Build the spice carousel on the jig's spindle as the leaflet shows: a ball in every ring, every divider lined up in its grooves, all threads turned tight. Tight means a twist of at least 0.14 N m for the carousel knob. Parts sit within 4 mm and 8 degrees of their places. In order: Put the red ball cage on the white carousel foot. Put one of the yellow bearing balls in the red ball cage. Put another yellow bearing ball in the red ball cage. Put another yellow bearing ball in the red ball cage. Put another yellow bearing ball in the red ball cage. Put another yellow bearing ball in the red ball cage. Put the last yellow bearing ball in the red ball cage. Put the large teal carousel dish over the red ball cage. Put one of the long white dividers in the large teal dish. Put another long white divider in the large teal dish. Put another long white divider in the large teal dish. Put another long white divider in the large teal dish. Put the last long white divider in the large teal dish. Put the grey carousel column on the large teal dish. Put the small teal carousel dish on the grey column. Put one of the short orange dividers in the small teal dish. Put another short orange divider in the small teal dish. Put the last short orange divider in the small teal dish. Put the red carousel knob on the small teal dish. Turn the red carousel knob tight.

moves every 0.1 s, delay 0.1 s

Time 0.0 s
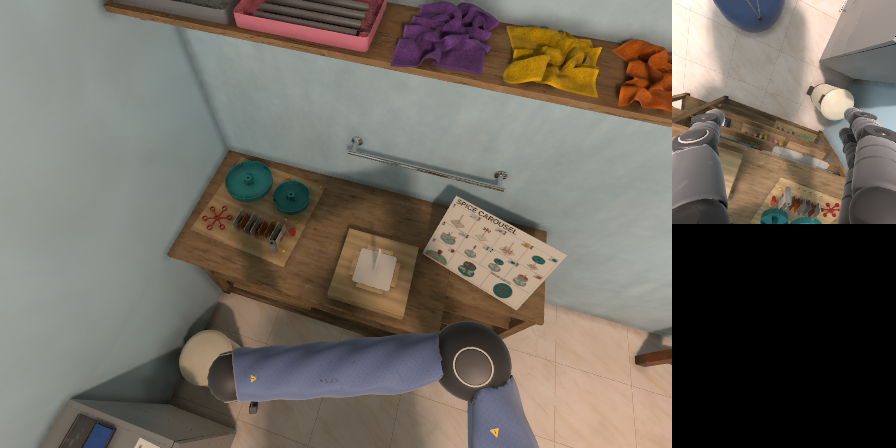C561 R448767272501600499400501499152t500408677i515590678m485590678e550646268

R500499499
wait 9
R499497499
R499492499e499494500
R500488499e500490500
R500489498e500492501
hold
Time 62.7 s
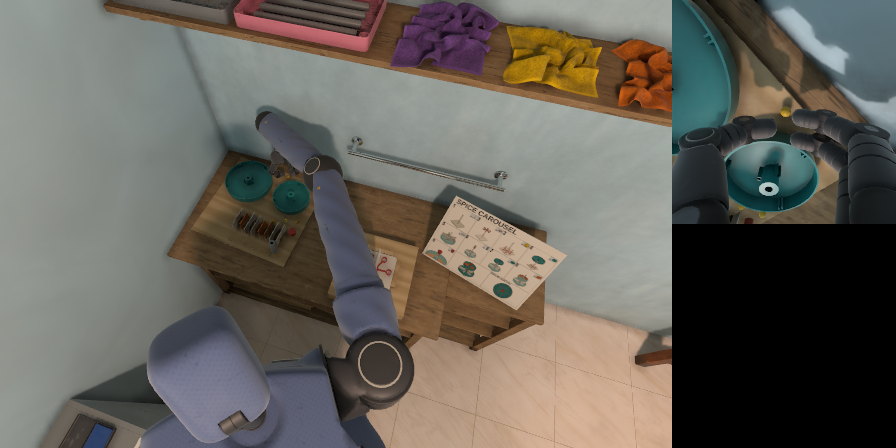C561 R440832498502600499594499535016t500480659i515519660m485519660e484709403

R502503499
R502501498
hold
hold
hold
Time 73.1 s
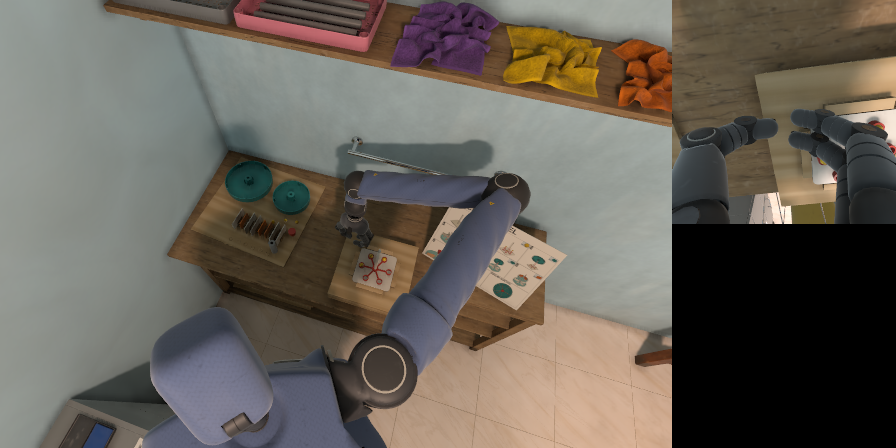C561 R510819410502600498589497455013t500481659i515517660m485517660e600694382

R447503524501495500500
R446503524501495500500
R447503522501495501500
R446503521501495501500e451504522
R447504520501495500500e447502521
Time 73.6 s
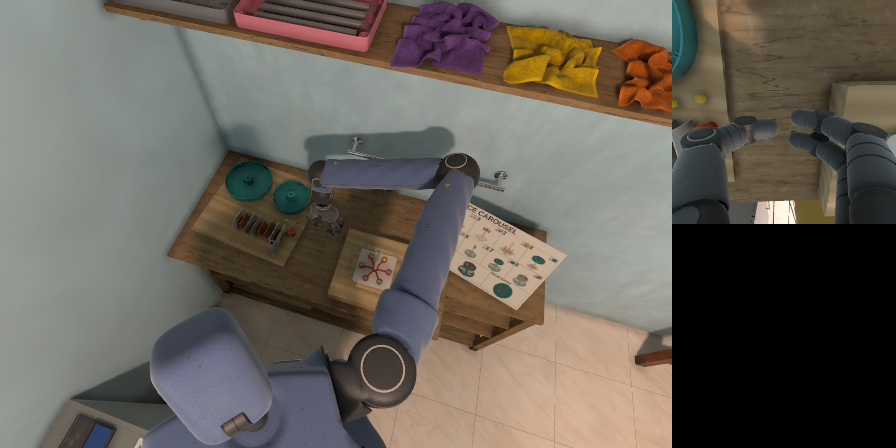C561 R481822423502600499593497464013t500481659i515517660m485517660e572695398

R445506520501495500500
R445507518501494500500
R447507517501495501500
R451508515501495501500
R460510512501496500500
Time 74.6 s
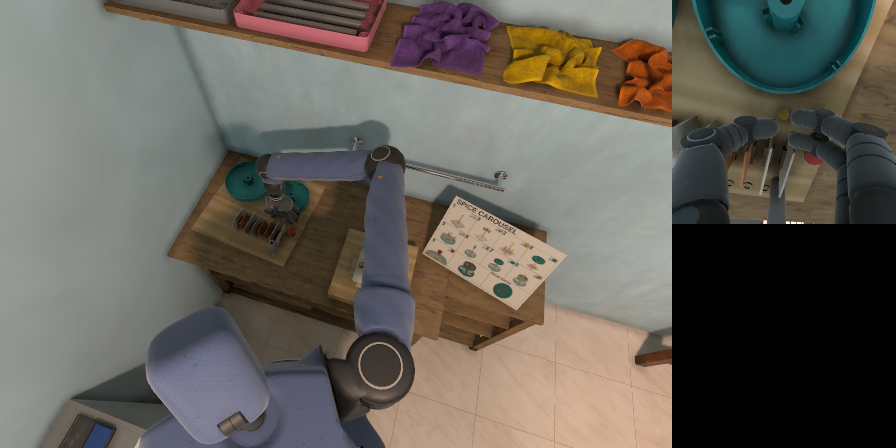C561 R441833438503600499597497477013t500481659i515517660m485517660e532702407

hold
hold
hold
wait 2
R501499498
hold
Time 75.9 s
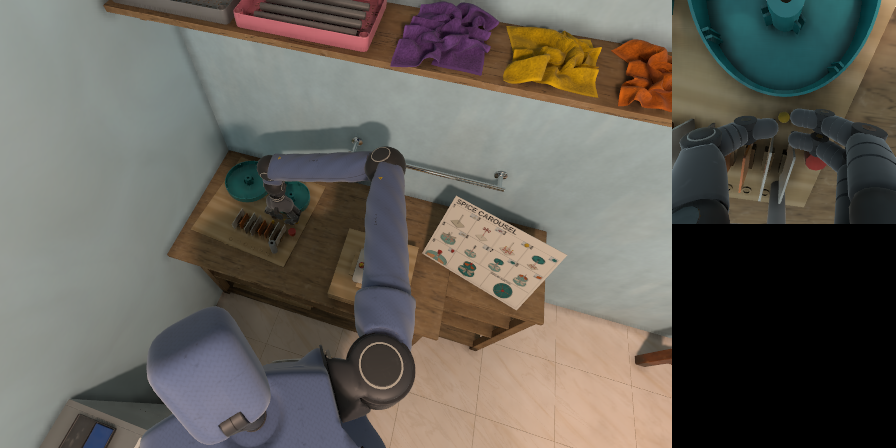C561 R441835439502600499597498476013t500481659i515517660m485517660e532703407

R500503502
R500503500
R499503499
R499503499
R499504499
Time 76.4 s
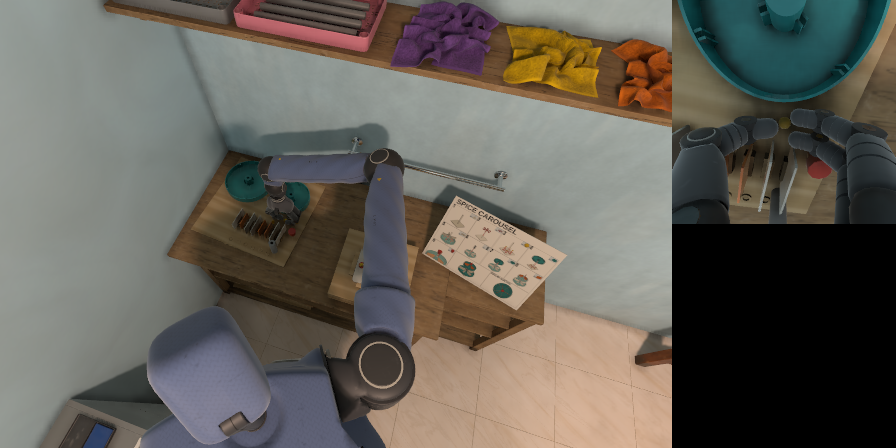C561 R441837439502600499597498476013t500481659i515517660m485517660e532705407

R500504499
R500504499
R500503499
R499503499
R499504499
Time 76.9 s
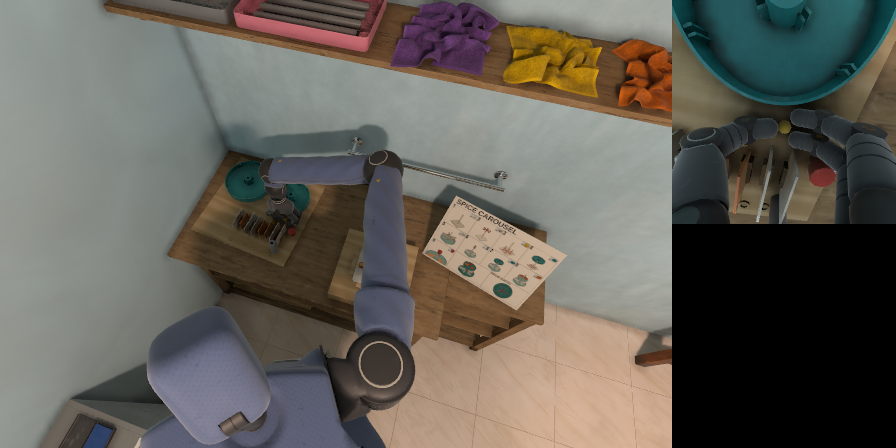C561 R441840439502600499597498476013t500482658i515517660m485517660e531707407

R500503499
R500498499
Rm500501500
hold
hold
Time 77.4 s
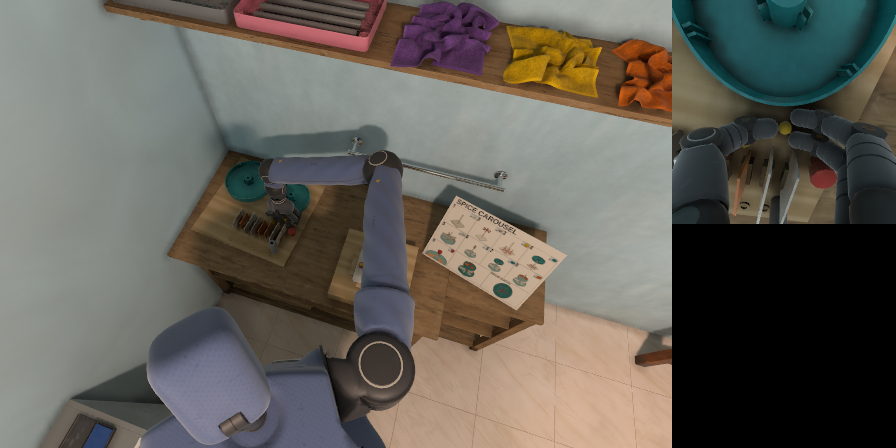C561 R441840439502600499597498476013t500482658i515517660m485517660e531707407

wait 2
R499499498t500505500i500495500m500495500
hold
R499499498i500495500
R499499498t500503500i500495500m500495500
Rt500498500i500495500m500501500
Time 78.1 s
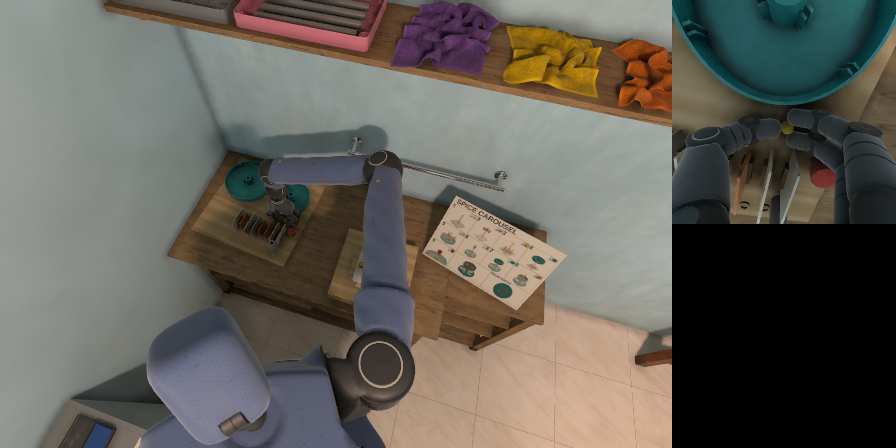C561 R441840439502600499597498476005t500486658i515512660m485513660e531707407

Ri500495500m500501500
Rt500501499i500499499m500499499
Ri500501499
R500498499m500497499
R500489499
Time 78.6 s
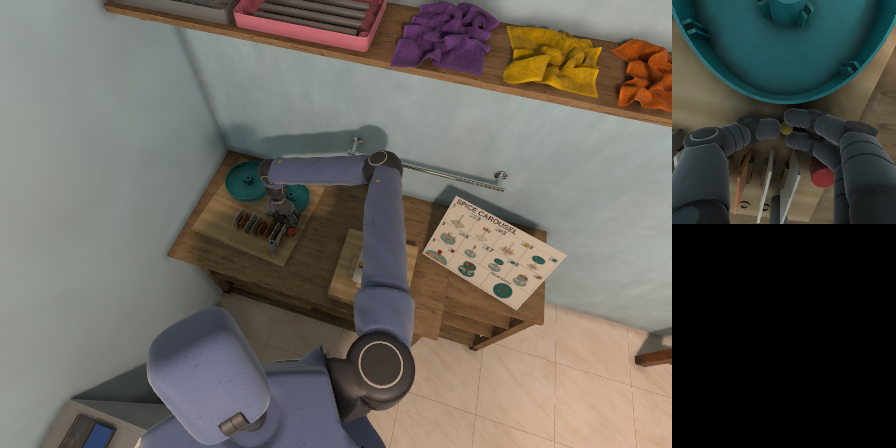C561 R441840439502600499597498476004t500485658i515510660m485513660e531707407

R503480498500501500500
R517475496500504500500i500499500
R533477493500507500500
R546485490500509500500
R552494488500510500500
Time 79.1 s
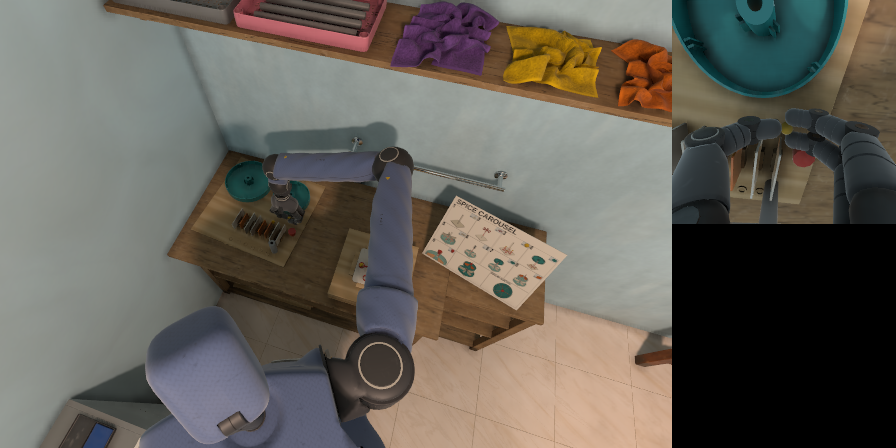C561 R451830437502600500595498469003t500485658i515510660m485512660e547701405

R554497487499511500500
R552496485499512500500e550499485
R551494483499513500500e550496483
R550492481500513500500e549496481
R550491480500514500500
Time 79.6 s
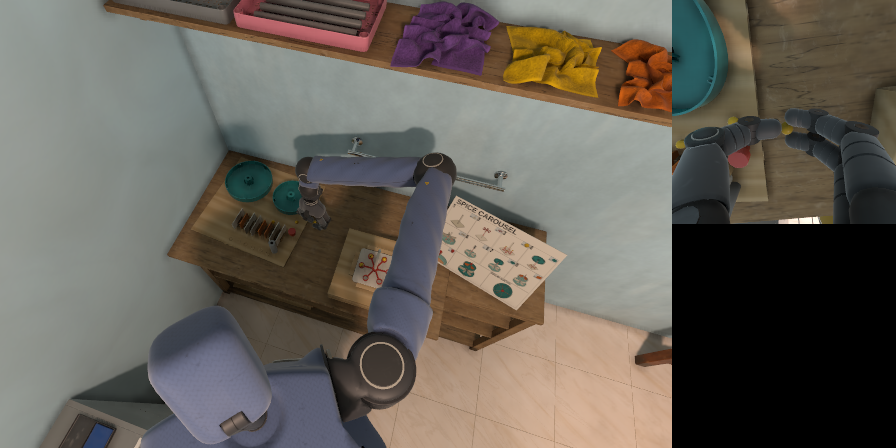C561 R480828429501600499586499448003t500485658i515510660m485512660e575700396

R549490480499514500500
R549490479499514500500
R548490479499514499500
R548490479499514499500e543496471
R548489478499514500500e543495468
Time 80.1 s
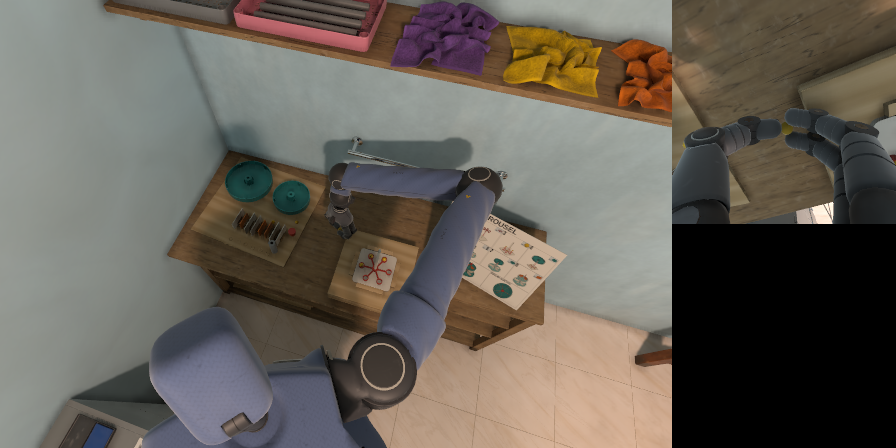C561 R507824418501600499569499428003t500485658i515510660m485512660e602698381

R547489477500514500500e543496465
R548489476500515499500e542497463
R546488476499515500500e540497461
R545489474499516500500e540496458
R542489473499516500500
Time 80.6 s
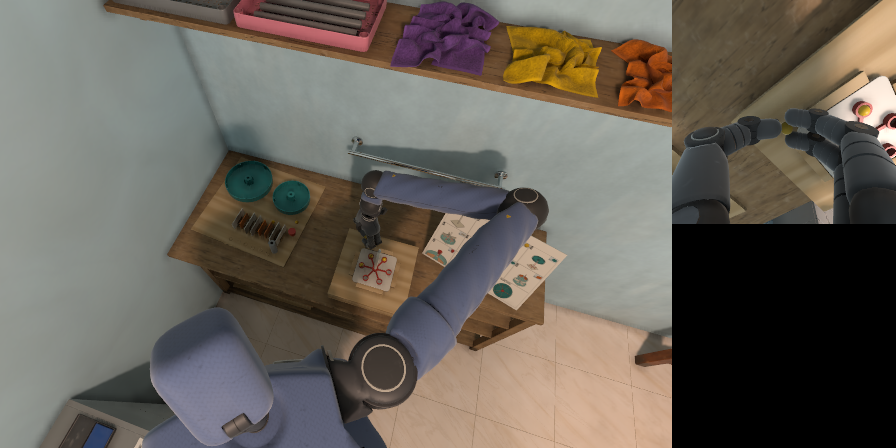C561 R533818405500600499546499411003t500485658i515510660m485512660e625695359

R541490470499517499500
R535491466499519499500
R528492463500520500500
R514495460500520500500
R502498460499519500500
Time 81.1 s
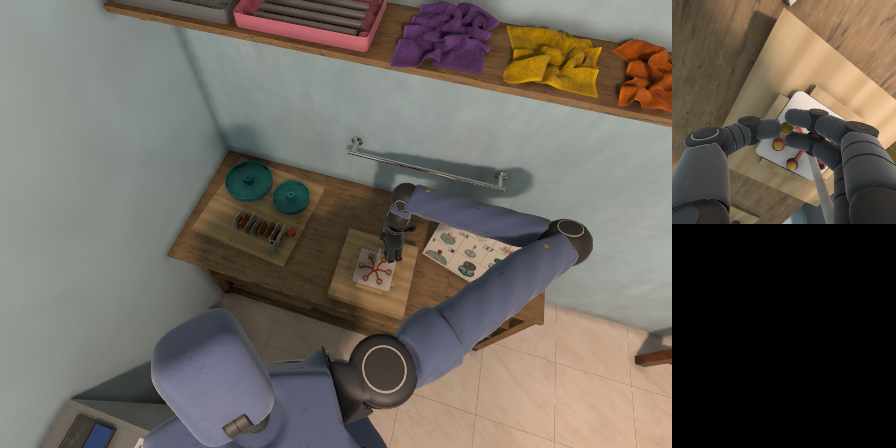C561 R552814388500600499513499401003t500485658i515510660m485512660e641695337

R495503465499516500500
R495507474499512500500
R496509484499507500500
R498509493
R499506497500501500500
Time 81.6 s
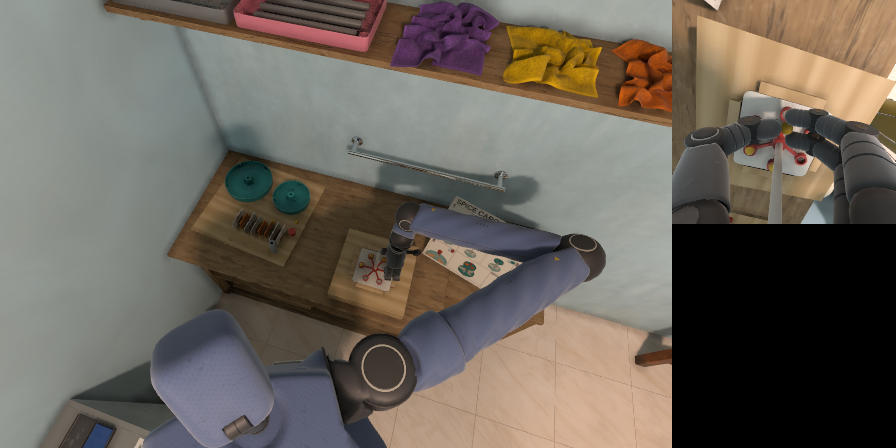C561 R550817374500600498490498401003t500485658i515510660m485512660e642697334

hold
R499499499
hold
hold
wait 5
R498505498
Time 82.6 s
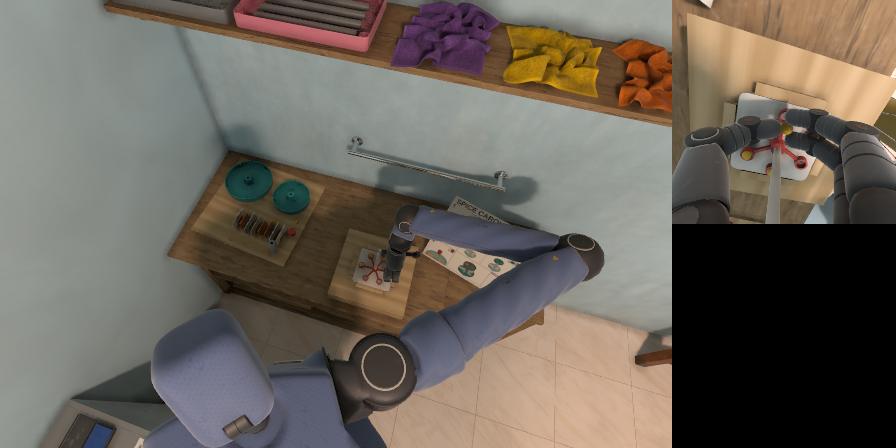C561 R550819374499600498490498401003t500485658i515510660m485512660e642697334

R498511498e497500504
R499512499500499499500
R499509500
R499504498500500500500
hold
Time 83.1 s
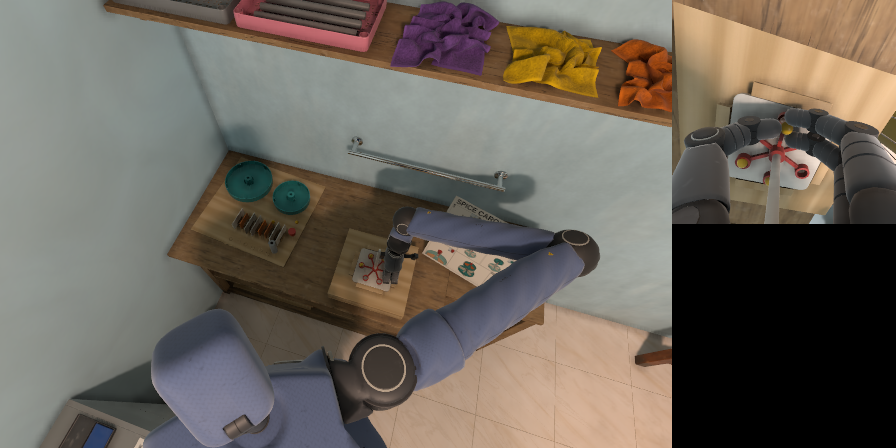C561 R550824373500600498490498400003t500485658i515510660m485512660e641698337

R500498499
hold
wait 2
Ri500501500m500499499
Rt500501500i500499500m500499500
Rt500498500i500502500m500502500
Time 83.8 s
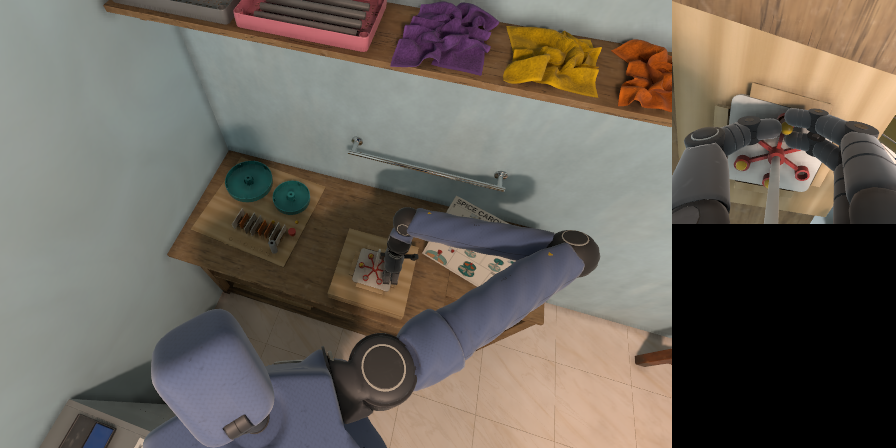C561 R550824373500600498490498401004t500485658i515510660m485513660e641698336

Rt500497500i500503500m500503500
Rt500495500i500505500m500504500
Rt500496500i500507500m500505500
Rm500503500
Rm500502500
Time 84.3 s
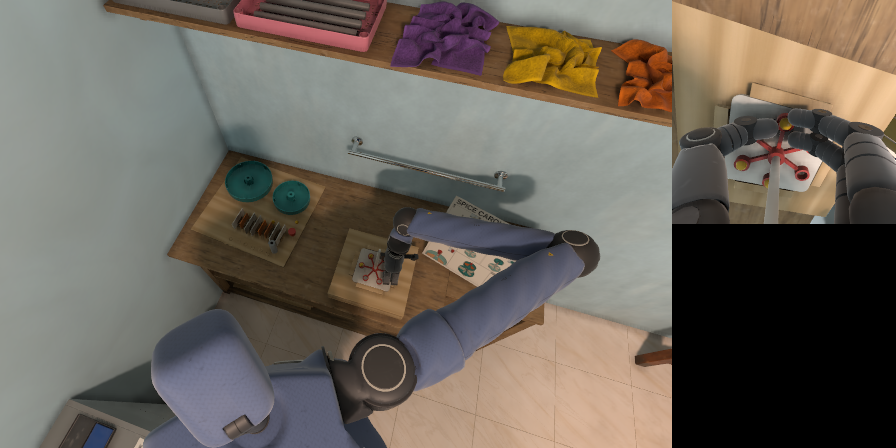C561 R550824373500600498490498401014t500481658i515516660m485517660e641698336

hold
hold
R499493499
R499483500500501500500
R502477509500505500500
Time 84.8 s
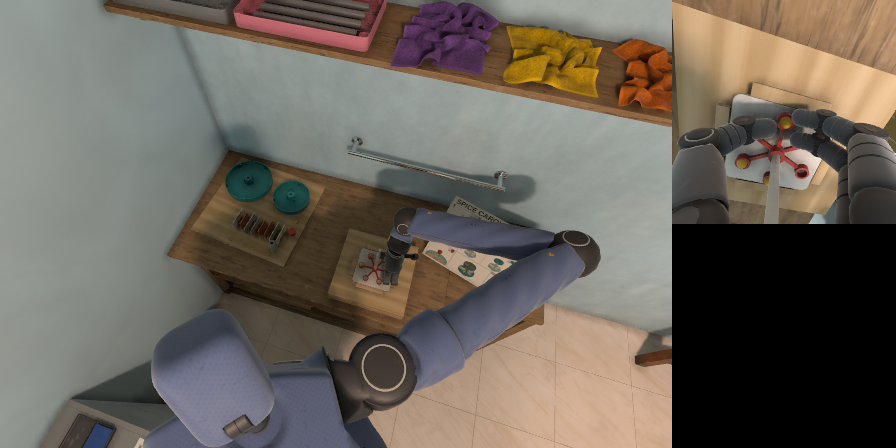C561 R550821374500600498490498401016t500480658i515518660m485518660e641697335

R507477524500511500500
R510483537500517500500
R508493544500521500500
R497501543500522500500
R481503539500523499500e479498535
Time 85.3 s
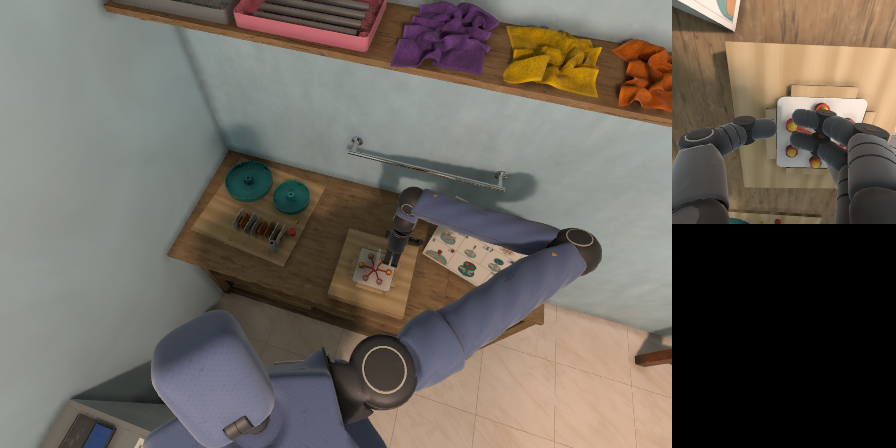C561 R553815393499600498459498409016t500480658i515518660m485518660e639696340

R467503534500523499500
R458502527501521500500
R452503523501520500500
R451504519501518500500
R449503518501518500500
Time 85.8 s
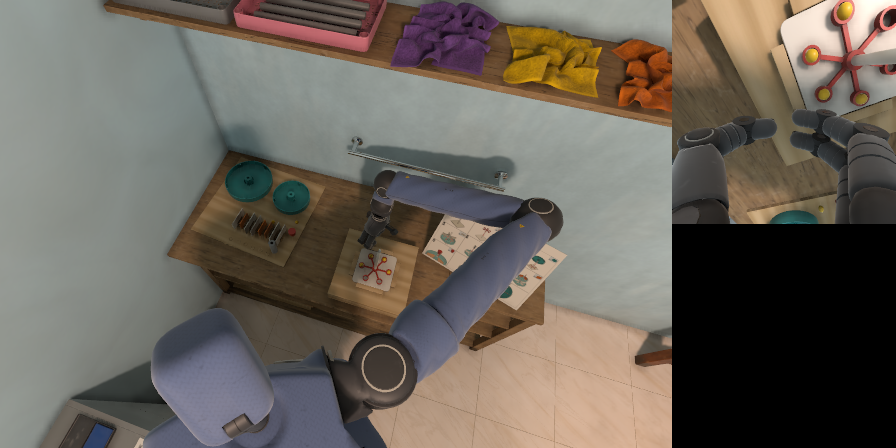C561 R531818409499600498427498432016t500480658i515518660m485518660e621697363

R448503517500517501500e463505536
R447504515500517501500e460506535
R447504515501517500500e459507533
R446504514501517500500e456509532
R446504515501517501500e456510529
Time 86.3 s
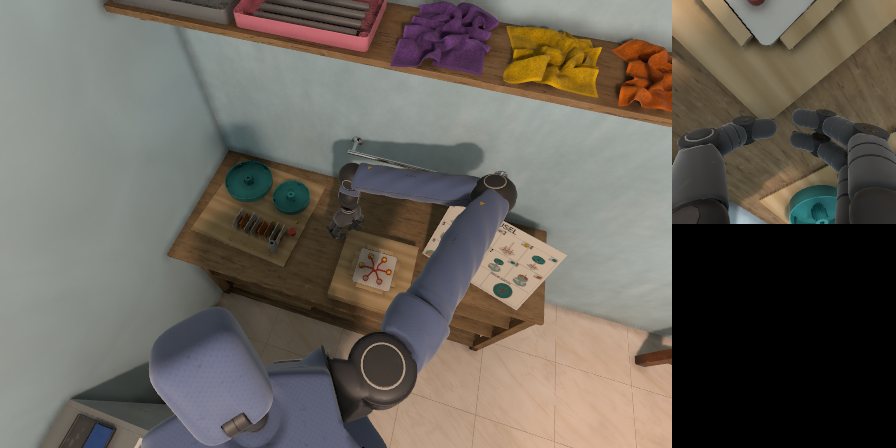C561 R502821418499600499409498459016t500480658i515518660m485518660e598700383

R447504515500518501500e457510526
R448504515500518501500e454510525
R449504515501518500500e455511522
R450504516501518500500e454511520
R452506516501519501500e454509518
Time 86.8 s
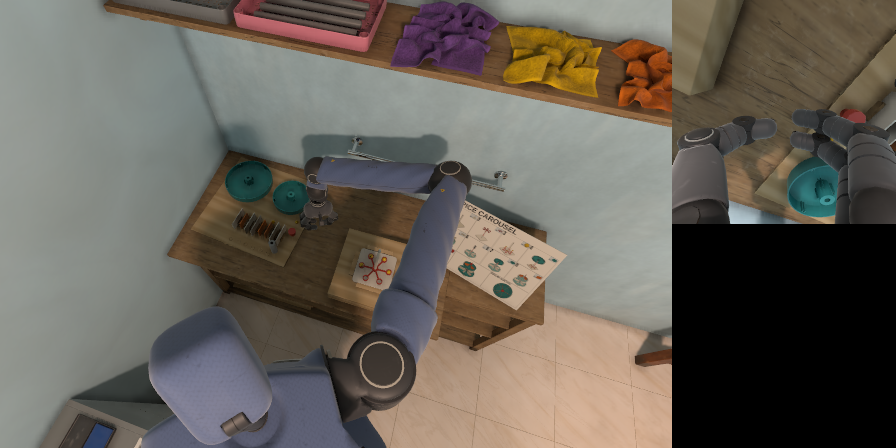C561 R474824428499600499400499492016t500480658i515518660m485518660e572704397

R454508516501520501500e454498517
R461509515501519501500e458498514
R469510513501516500500
R480512508501511500500
R490512503501505501500
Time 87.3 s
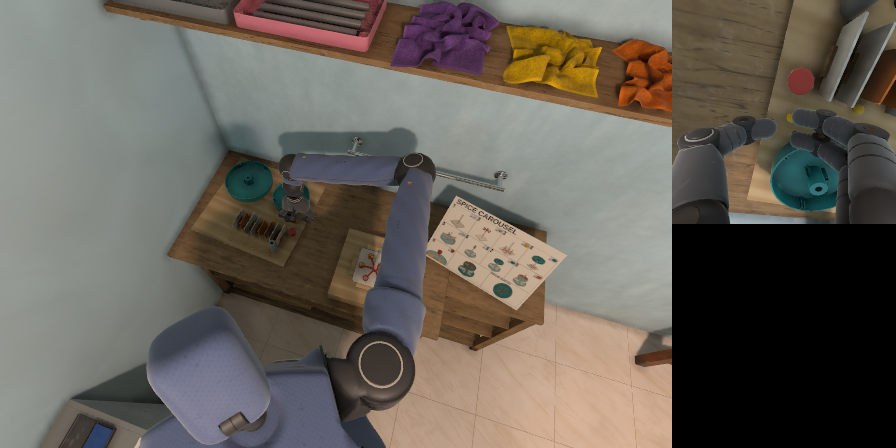C561 R456830436499600500403499523016t500480658i515518660m485518660e552706404

R497509500501502501500
R500503500
R499500499
hold
hold
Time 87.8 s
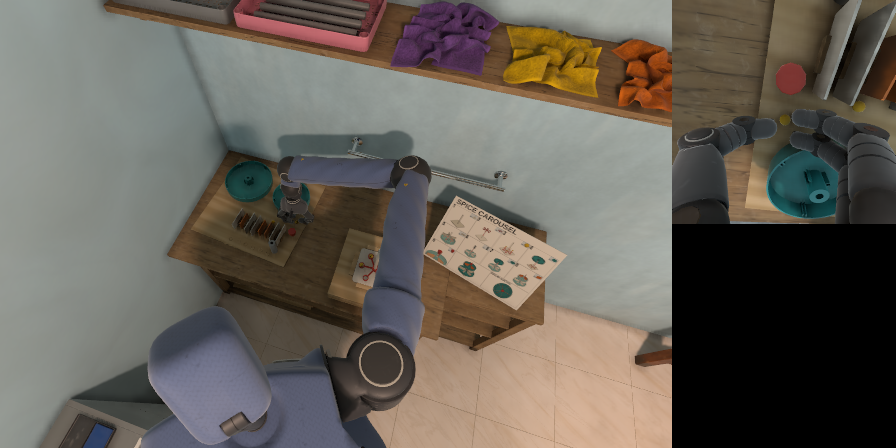C561 R455833436498600501403498525016t500480658i515518660m485518660e552708404

hold
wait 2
R500500499500498500500
R500502500500495500500
R501503501500494500500
R501503501500493500500
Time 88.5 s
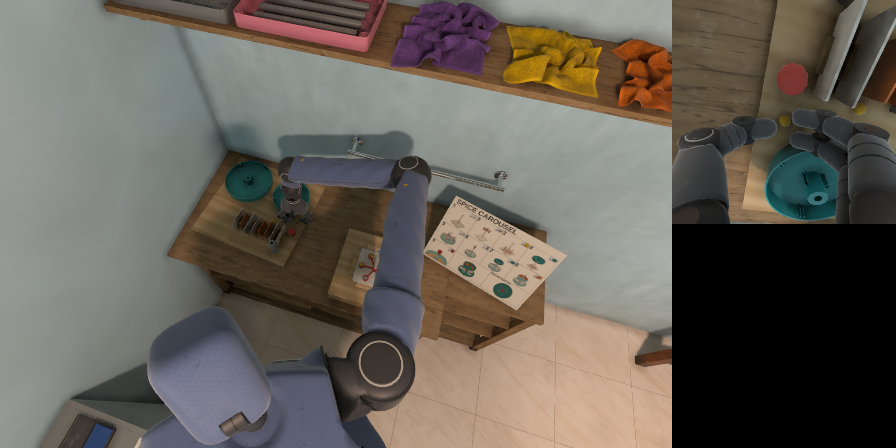C561 R455834436498600500402498520016t500480658i515518660m485518660e552709403

R501504500500494500500
R500504499
R499504499
R499503499
R500503499
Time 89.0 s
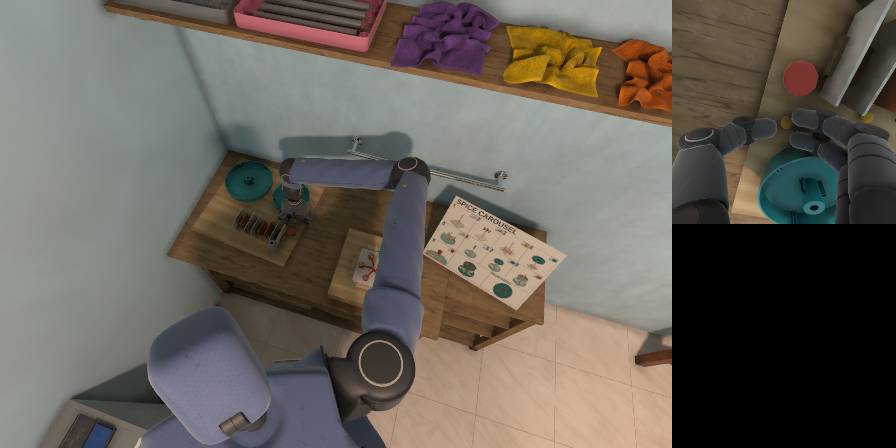C561 R455837437498600500401498514016t500480658i515518660m485518660e551710403

R500504499
R499504499
R499503499
R499503499
R499504499
